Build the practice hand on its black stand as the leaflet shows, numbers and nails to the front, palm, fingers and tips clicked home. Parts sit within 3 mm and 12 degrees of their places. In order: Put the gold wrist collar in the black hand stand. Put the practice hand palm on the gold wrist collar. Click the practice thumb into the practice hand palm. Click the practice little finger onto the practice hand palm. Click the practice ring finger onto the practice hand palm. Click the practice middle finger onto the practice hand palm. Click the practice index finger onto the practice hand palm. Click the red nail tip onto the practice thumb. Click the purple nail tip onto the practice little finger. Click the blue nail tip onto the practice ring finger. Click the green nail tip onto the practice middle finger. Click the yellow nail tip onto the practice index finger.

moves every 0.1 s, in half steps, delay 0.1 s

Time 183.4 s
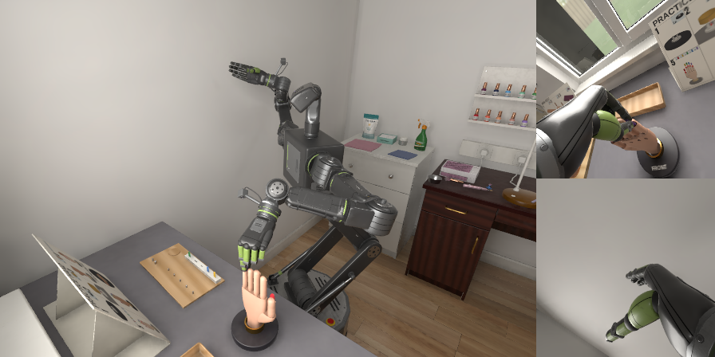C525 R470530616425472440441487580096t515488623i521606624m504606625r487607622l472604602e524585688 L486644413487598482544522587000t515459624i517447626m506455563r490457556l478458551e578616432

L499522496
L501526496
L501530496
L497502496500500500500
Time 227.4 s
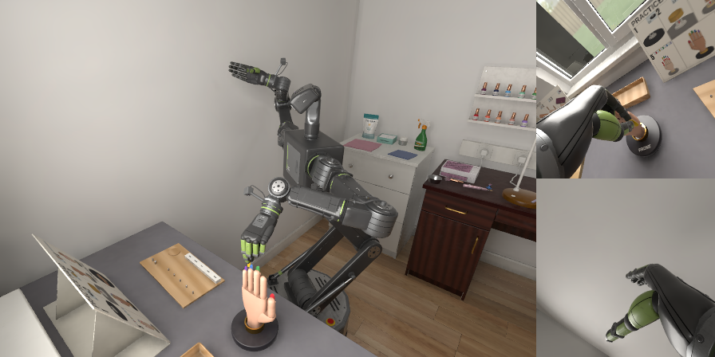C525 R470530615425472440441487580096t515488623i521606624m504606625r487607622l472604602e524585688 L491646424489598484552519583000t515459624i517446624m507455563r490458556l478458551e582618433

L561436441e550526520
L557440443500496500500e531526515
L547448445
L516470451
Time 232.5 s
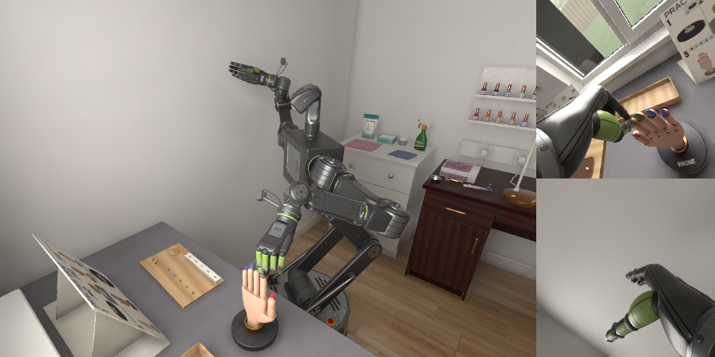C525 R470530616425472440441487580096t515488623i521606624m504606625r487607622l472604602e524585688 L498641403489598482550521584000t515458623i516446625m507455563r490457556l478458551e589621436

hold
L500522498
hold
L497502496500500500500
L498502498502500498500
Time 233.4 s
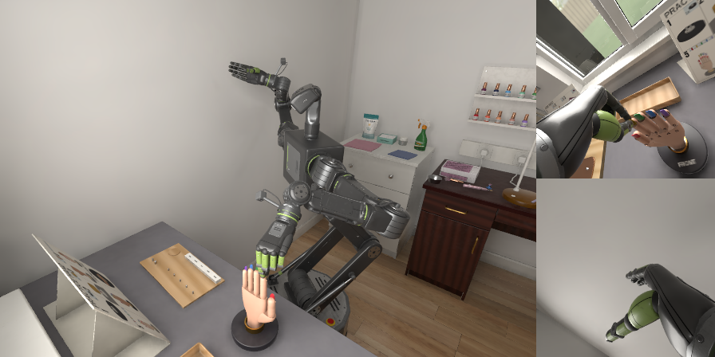C525 R470530615425472440441487580096t515488623i521606624m504606625r487607622l472604602e525585688 L498640403489598482550521584000t515458623i516446625m507455563r490457556l478458551e589621436

L498500500500500500500
hold
hold
hold
hold
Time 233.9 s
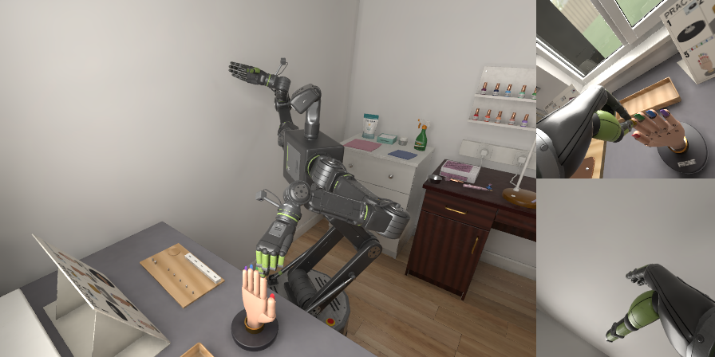C525 R470530615425472440441487580096t515488623i521606624m504606625r487607622l472604602e525585688 L498640403489598482550521584000t515458623i516446625m507455563r490457556l478458551e589621436

L498500500
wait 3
Lt501491497i502509497
Lt500498499i500502499
Lt500502500i500498500
Lt500503500i499497500
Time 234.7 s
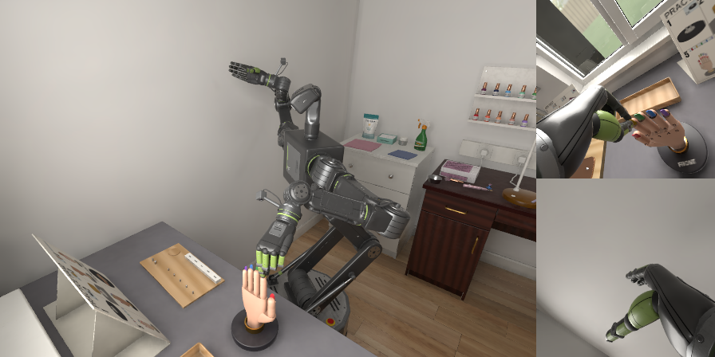C525 R470530615425472440441487580096t515488623i521606624m504606625r487607622l472604602e525585688 L498640403489598482550521584000t515459623i516445625m507455563r490457556l478458551e589621436

hold
hold
L496494501t500502500i500498500m500500501r500500501l500500501
L498478500500500498500t500504501i499497500m500501505r500503503l501502503
L503462504500500500500t500507501i499494500m500501504r500502506l501502505
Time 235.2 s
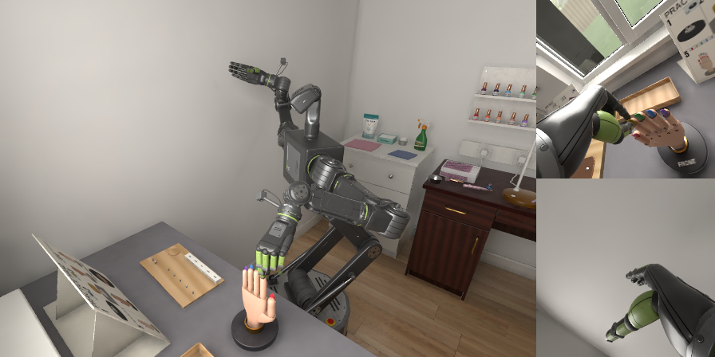C525 R470530615425472440441487580096t515488623i521606624m504606625r487607622l472604602e525585688 L498640403489598482550521584000t515462623i516443625m507455563r490457557l478458551e588621436

L516452507501502506500t500507501m500501507r500501504l500501503
L533448515502504514500t500508501i499493501r500500503l500501502
L554458521504506524500m500499504r500500502l500500502
L567470525505508530500t500507500i500493500m500500502e573556546
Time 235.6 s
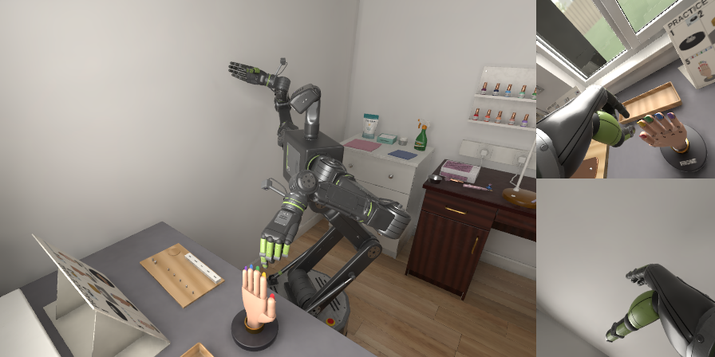C525 R470530615425472440441487580096t515488623i521606624m504606625r487607622l472604602e525585688 L502630405484597483550523584008t515469624i515437625m507457570r490459561l478460555e591622437

L572476526505510532500m499500502r500500502
L568478527505510530500t500506500i500495500m499500502r500500502l500500502
L568478527505508530500t501505500i500495500m500500502r500500502e554564564
L566478527505508530500t501506500i500494500r500500502e539568562
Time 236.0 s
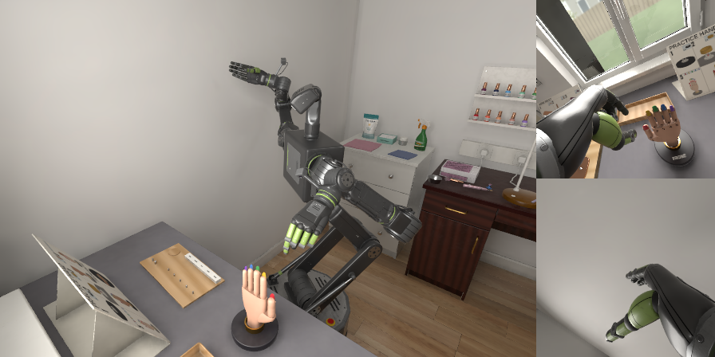C525 R471530615425472440441487580096t515488623i521606624m504606625r487607622l472604602e525585688 L518624411459590488549533581019t515477624i515429625m506456573r490459564l478460558e609638453

L561480524505508528500t500504500l501500501e528562558
L552482519504508524500t500504500i500496500e518552548
L537488516503506518500
L522492510502504510500
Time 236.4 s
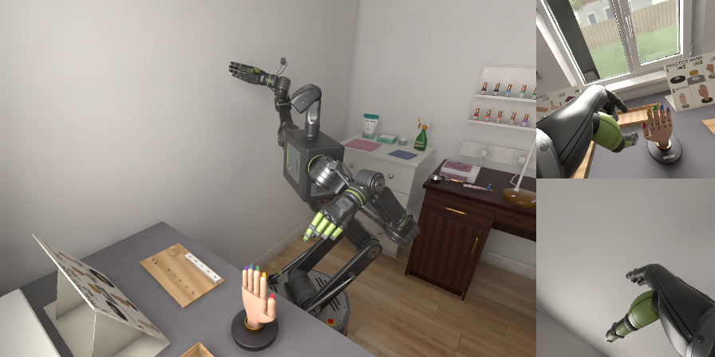C525 R470530615425472440441487580096t515488623i521606624m504606625r487607622l472604602e524585688 L530620416442581493546539580026t515482624i515424625m507456574r490459566l479461559e613647461

L509494505501502504500
L500498500
hold
hold
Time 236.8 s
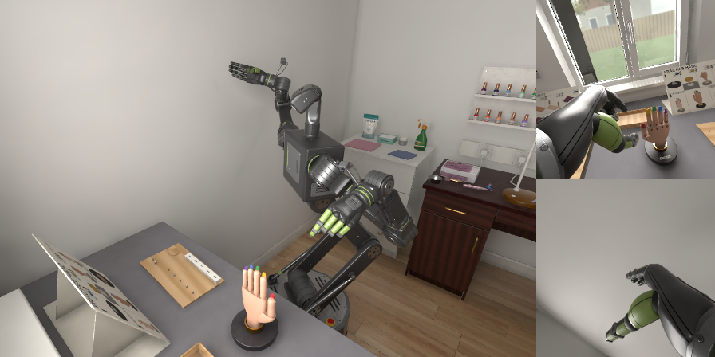C525 R470530615425472440441487580096t515488623i521606624m504606625r487607622l472604602e524585688 L533619417438578495545541579028t515483624i515423625m507456574r490459566l479460559e613650464

hold
hold
hold
hold
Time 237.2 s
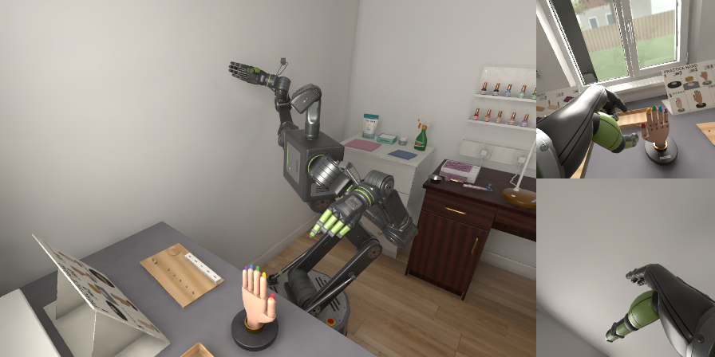C525 R470530615425472440441487580096t515488623i521606624m504606625r487607622l472604602e524585688 L533619417438579495545541579028t515483624i515423625m507456574r490459566l479460559e613650464

hold
hold
hold
hold
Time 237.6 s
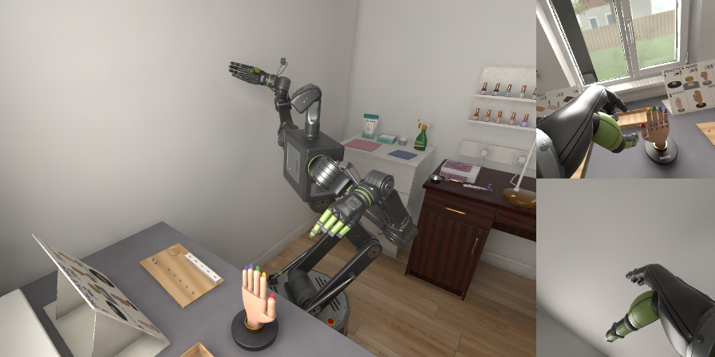C525 R470530615425472440441487580096t515488623i521606624m504606625r487607622l472604602e524585688 L533619417438579495545541579028t515483624i515423625m507456574r490459566l479460559e613650464

done
